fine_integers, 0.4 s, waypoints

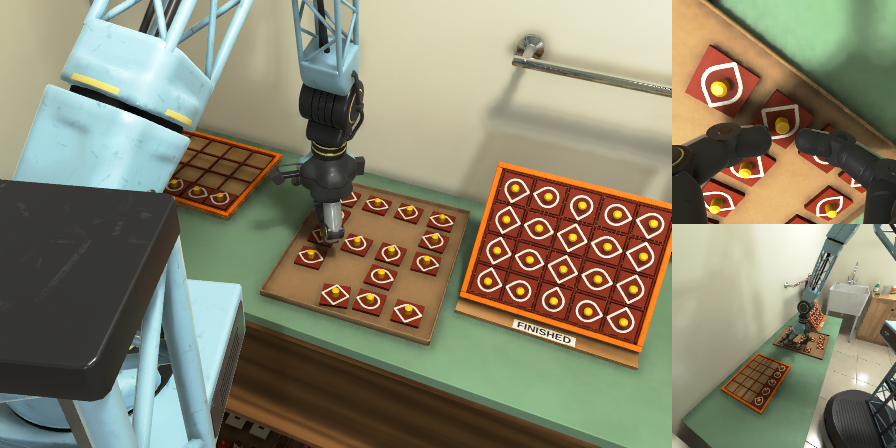R 589 -174 33, 7 2 -100, 94 32 7, 19, tips 0 -23 158, 30 125 157, 0 20 160, -30 120 161. Camera -282 -245 772, 76 4 -64, 9 -100 4
58859,-17430,3286,18051,25170,919,1905,0,-2271,15773,3035,12480,15695,0,1964,16020,-3034,12013,16100

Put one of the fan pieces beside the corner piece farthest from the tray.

58809,-17437,2020,18042,25163,921,571,0,-1690,15775,3034,12478,15710,0,1147,16019,-3034,12438,15677
